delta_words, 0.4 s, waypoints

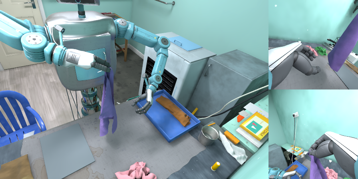R -74 296 479, 67 55 50, 71 -26 -66, 0, tips 13 45 124, 20 51 125, 4 54 126. L 67 633 604, -79 47 -38, -43 0 90, 35, tips 15 -22 124, 21 -71 125, 4 -71 125. Base. Camera 814, 6 64 77, 100 -9 0

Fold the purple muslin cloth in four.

R right 0 tipaway 0t505521491i500486493m501491495 L right 0 tipaway 0 open 1t500500500i500500500m500500500 B500500500
